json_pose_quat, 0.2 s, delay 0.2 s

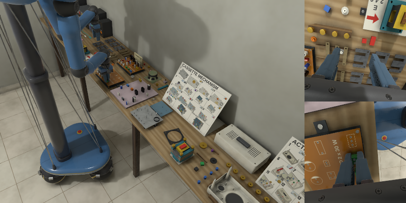R 330 -17 26, 0 0 -100, -100 -1 0, 11. L 446 369 181, 0 0 -100, 0 100 0, 60. Base. Camera -253 -1360 1068, 46 60 -65, 82 -58 4
{"right": {"position": [0.330, -0.017, 0.026], "rotation": [0.000, -0.711, 0.703, 0.000], "gripper": 0.011}, "left": {"position": [0.446, 0.369, 0.181], "rotation": [0.002, -0.001, -1.000, 0.000], "gripper": 0.060}, "base": [0.000, 0.000, 0.000]}

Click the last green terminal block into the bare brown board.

{"right": {"position": [0.330, -0.018, 0.018], "gripper": 0.000}, "left": {"position": [0.446, 0.369, 0.180]}}
